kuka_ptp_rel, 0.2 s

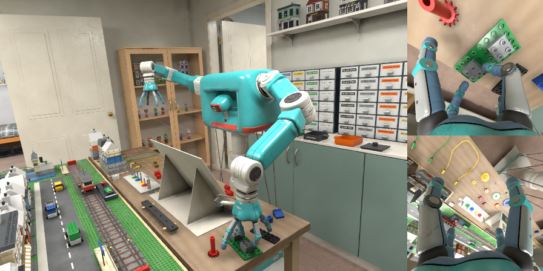R joints 75 101 -55 122 113 -96 -48, 333 -397 1153, 0 1 -100, 0 100 1, 126, tips 0 -73 123, 72 0 123, 0 72 123, -72 0 123. L joints 50 65 -75 60 -85 61 -97, 476 540 802, 1 -2 -100, -16 -99 2, 39, tips 0 26 122, 81 0 119, 0 -26 122, -81 0 119. Torso joints 501. Base. Camera 928 1028 1269, -54 -81 -22, -82 57 -8

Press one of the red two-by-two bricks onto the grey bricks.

L: PTP_REL {A1 0.98, A2 7.61, A3 -0.05, A4 12.84, A5 -1.25, A6 1.12, A7 15.00}
L: GRIP(44.8)
L: SET_thumb({thumb_x 0.0, thumb_y 1.0, thumb_z 0.5})
L: SET_index({index_x 6.6, index_y 0.0, index_z -4.9})
L: SET_ring({ring_x -5.4, ring_y 0.0, ring_z -3.9})
